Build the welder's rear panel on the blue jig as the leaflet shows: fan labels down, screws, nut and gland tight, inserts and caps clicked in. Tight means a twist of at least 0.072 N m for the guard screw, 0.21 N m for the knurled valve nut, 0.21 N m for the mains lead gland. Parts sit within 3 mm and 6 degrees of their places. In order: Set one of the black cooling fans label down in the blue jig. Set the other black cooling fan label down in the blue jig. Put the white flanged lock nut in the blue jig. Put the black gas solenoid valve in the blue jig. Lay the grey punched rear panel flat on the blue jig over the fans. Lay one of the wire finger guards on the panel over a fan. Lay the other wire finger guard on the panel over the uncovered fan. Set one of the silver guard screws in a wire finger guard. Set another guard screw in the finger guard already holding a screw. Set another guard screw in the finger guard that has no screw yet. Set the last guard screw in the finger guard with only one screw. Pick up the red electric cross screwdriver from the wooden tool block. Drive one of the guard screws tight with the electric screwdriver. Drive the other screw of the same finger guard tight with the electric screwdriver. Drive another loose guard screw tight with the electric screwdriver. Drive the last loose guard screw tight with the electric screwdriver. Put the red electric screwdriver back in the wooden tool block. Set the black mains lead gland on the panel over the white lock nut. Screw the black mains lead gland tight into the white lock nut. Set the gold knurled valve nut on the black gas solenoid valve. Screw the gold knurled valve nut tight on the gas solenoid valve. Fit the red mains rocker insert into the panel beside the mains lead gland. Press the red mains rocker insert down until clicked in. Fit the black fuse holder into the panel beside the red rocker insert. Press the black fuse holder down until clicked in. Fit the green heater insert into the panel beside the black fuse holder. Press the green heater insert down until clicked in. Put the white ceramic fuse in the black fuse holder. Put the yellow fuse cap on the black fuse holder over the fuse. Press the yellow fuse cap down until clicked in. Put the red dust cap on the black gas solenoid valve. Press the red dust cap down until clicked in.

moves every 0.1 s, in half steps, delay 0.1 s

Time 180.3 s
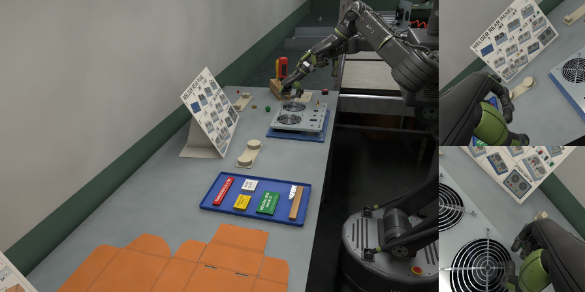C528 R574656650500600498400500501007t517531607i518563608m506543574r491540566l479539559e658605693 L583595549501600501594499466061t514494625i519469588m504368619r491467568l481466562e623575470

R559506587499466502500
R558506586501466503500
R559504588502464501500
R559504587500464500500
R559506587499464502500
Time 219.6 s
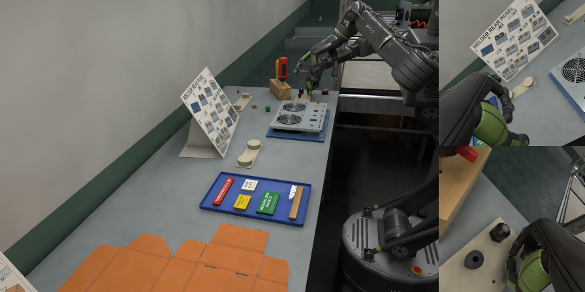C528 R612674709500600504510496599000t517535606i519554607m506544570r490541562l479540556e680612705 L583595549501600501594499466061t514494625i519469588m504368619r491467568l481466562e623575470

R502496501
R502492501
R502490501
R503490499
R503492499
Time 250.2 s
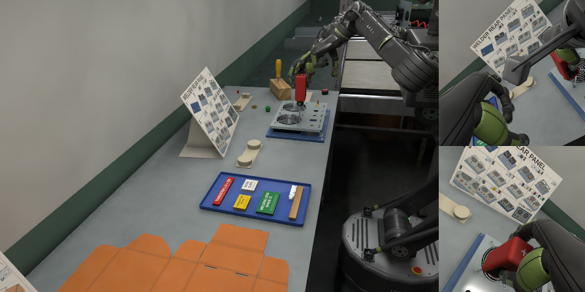C528 R573618590499600498407500536035t513522624i524572625m506572625r490543556l478542551e634572649 L583595548501600501594499466061t514494625i519469588m504368619r491467568l481466562e623574470

R504508502
hold
hold
hold
hold
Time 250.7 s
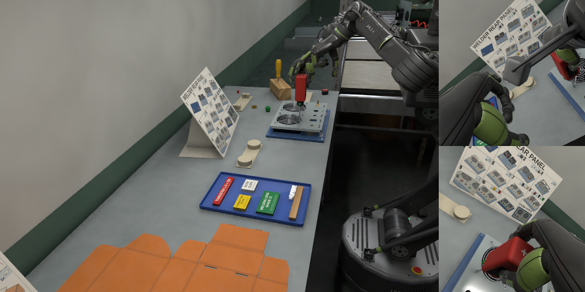C528 R573618590499600498407500536035t513522624i524572625m506572625r490543556l478542551e634572649 L583595548501600501594500466061t514494625i519469588m504368619r491467568l481466562e623574470

hold
hold
Rt507543481
hold
hold
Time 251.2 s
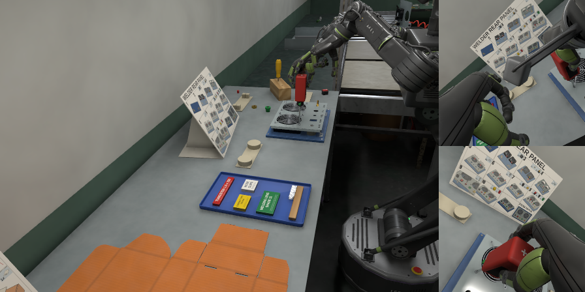C528 R573618590499600498407500536035t513522624i524572625m506572625r490543556l478542551e634572649 L583595548501600501594499466061t514494625i519469588m504368619r491467568l481466562e623574470

hold
hold
hold
hold
R504508502
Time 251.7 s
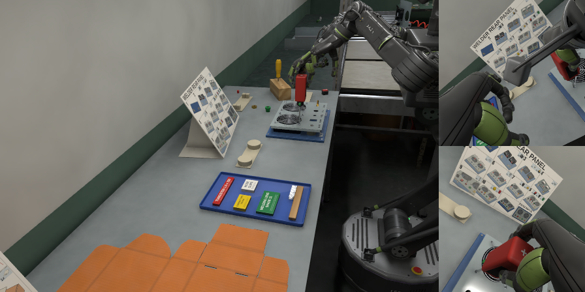C528 R573618590499600498407500536035t514522624i524572625m506572625r490543556l478542551e634572649 L583595548501600501594499466061t514494625i519469588m504368619r491467568l481466562e623574470

hold
hold
hold
hold
hold
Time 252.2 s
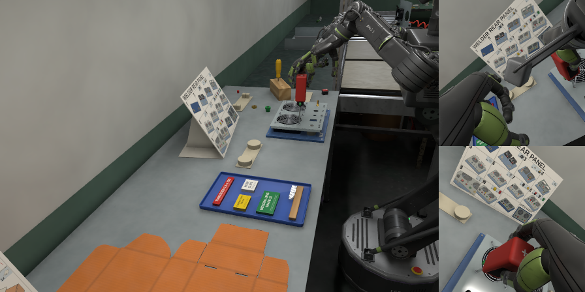C528 R573618590499600498406499535035t511522623i524571625m506573625r490543555l478542551e634572650 L583595548501600501594500466061t514494625i519469588m504368619r491467568l481466562e623574470

Rt511543481
hold
hold
hold
Rt512543481
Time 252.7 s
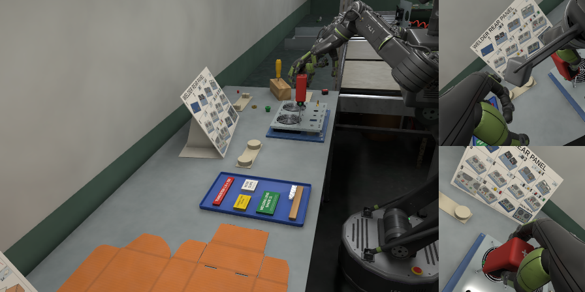C528 R573618590499600498406499535035t511522623i524571625m506573625r490543555l478542551e634572650 L583595548501600501594499466061t514494625i519469588m504368619r491467568l481466562e623574470

hold
hold
Rt514543481
hold
hold
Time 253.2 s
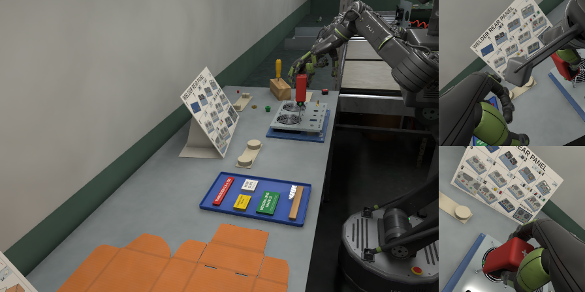C528 R573618590499600498406499535035t511522623i524571625m506573625r490543555l478542551e634572650 L583595548501600501594499466061t514494625i519469588m504368619r491467568l481466562e623574470

hold
hold
hold
Rt515544481m499478492
hold
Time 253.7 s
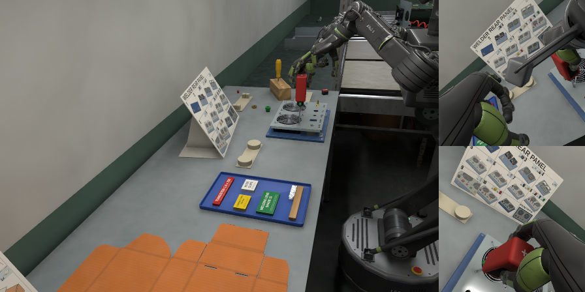C528 R573618590499600498406499535035t513522624i524571625m506573625r490543555l478542551e634572650 L583595548501600501594500466061t514494625i519469588m504368619r491467568l481466562e623574470

hold
hold
hold
hold
hold
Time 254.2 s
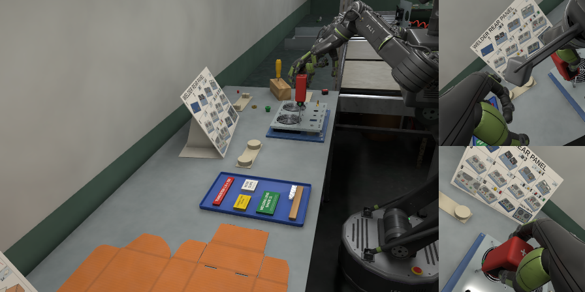C528 R573618590499600498406500535035t515521624i524571625m507572625r490543555l478542551e634572650 L583595548501600501594499466061t514494625i519469588m504368619r491467568l481466562e623574470

hold
hold
hold
R503508503
hold
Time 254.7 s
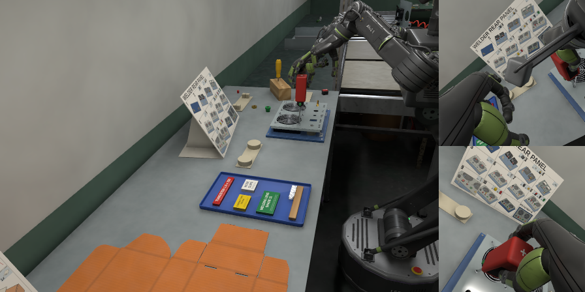C528 R573618590499600498406500535035t514521624i524571625m507572625r490543555l478542551e634572650 L583595548501600501594499466061t514494625i519469588m504368619r491467568l481466562e623574470

R504506502500502500500
R504504502500498500500
R503500503500496500500
R503498503500494500500
R503498503500492500500
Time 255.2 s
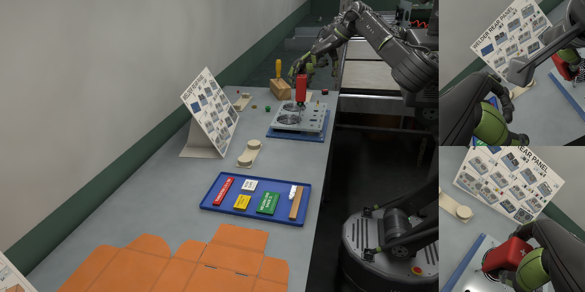C528 R573618590499600498405499532035t513522624i525571625m507573625r490543555l478542551e634572651 L583595548501600501594499466061t514494625i519469588m504368619r491467568l481466562e623574470

R502496505500494500500
R504494506500498500500t519544480m497476491
R502494505500500500500
R503492503
R503492503
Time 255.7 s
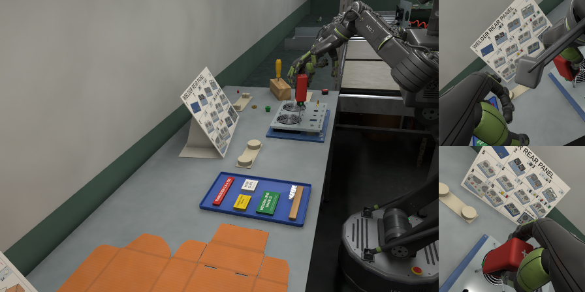C528 R573618590499600498403499524035t510522623i525570625m507574625r490543555l478542551e635573653 L583595548501600501594499466061t514494625i519469588m504368619r491467568l481466562e623574470

hold
Rt519544479
hold
hold
R504496502
R504496502500502500500
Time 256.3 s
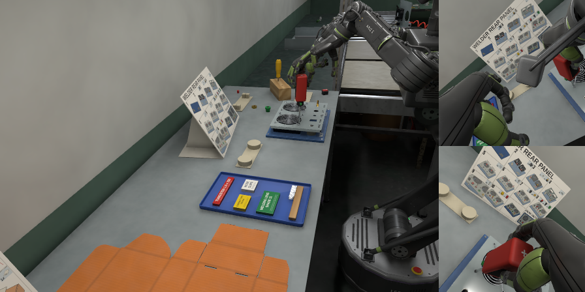C528 R573618590499600498403499524035t512522624i525571625m507574625r490543555l478542551e635573653 L583595548501600501594499466061t514494625i519469588m504368619r491467568l481466562e623574470

R504496502500500500500e500494496
R502496501500498500500
R502494501500498500500i496478492
hold
R504490500
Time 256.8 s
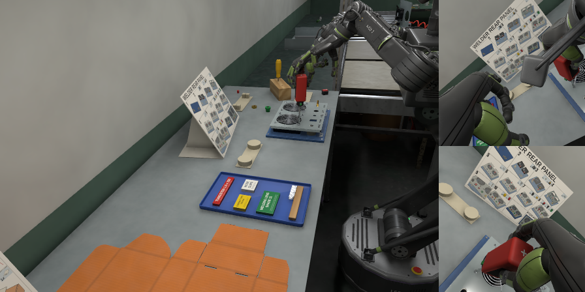C528 R573618591499600498402499519035t513522624i524571625m507573625r490543555l478542551e635572654 L583595549501600501594499466061t514494625i519469588m504368619r491467568l481466562e623574470

hold
R504490502500504500500
hold
R504490502
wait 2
R504494502
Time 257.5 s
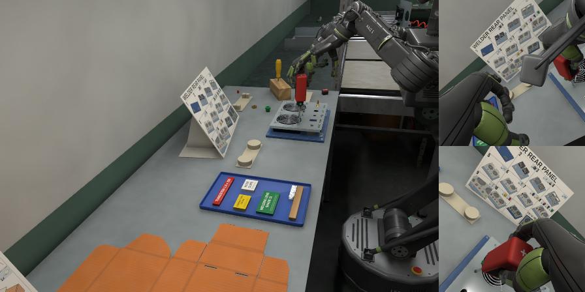C528 R573618590499600499402499519035t514522624i524571625m506573625r490543555l478542551e635572654 L583595548501600501594499466061t514494625i519469588m504368619r491467568l481466562e623574470

R504496502
R504498502
R504498502t504543480i497475492m499483493
R502496501t495542482m500488495
R502494501t492541483i500474492
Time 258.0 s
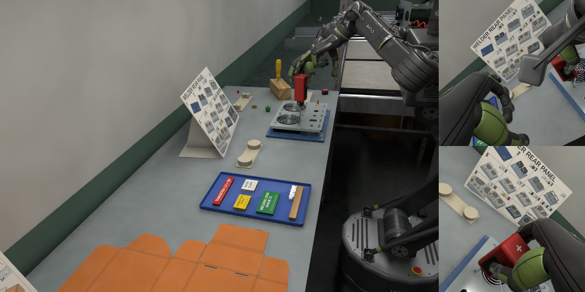C528 R573617590499600499402499521031t534523622i521573625m505566624r490543555l478542551e635572653 L583595548501600501594500466061t514494625i519469588m504368619r491467568l481466562e623574470

R504490502t490540483
R504490502t489540483
hold
Rt491541482m501485493
hold
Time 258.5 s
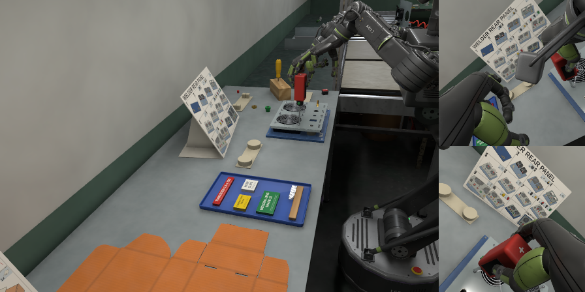C528 R572617591499600499402499521033t526523623i522574625m505570625r490543555l478542551e635572653 L583595548501600501594499466061t514494625i519469588m504368619r491467568l481466562e623574470

Rt494541482i499474492m500482493
R504494502
R504488502i498475492m499479492
R503482503
R499476511
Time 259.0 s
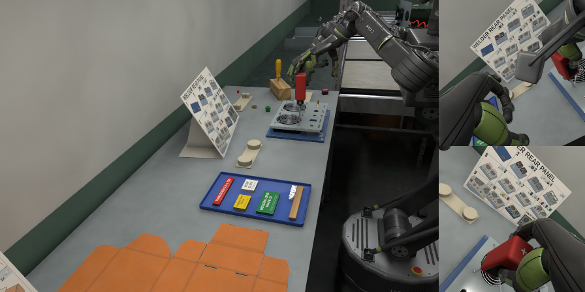C528 R572616590499600499402500521035t515522624i524573625m505573626r490543555l478542551e635572653 L583595548501600501594499466061t514494625i519469588m504368619r491467568l481466562e623574470

R493472525500504500500
R479474552500508500500
R467482577500510500500
R460488592500512500500e514502537
R458492597500512500500e513504534
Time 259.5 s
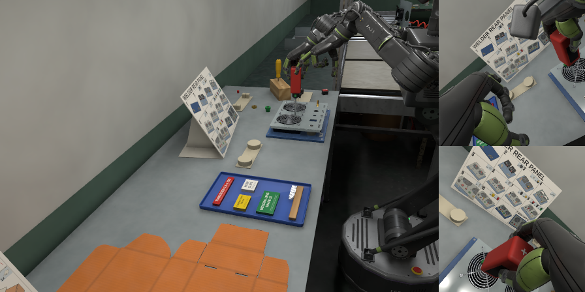C528 R568611600500600499403500525035t515522624i524573625m505573626r490543555l478542551e637571657 L583595548501600501594500466061t514494625i519469588m504368619r491467568l481466562e623574470

R459494594499512502500e509506528
R466498584502512501500
R478504558502508501500
R487512534
R495510515499502502500
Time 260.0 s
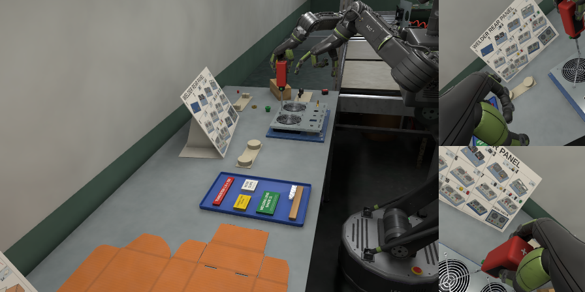C528 R558611623500600499406500535035t515522624i524573625m505573626r490543555l478542551e639572665 L583595549501600501594499466061t514494625i519469588m504368619r491467568l481466562e623574470

hold
hold
hold
hold
R504500500502500501500
R507506499
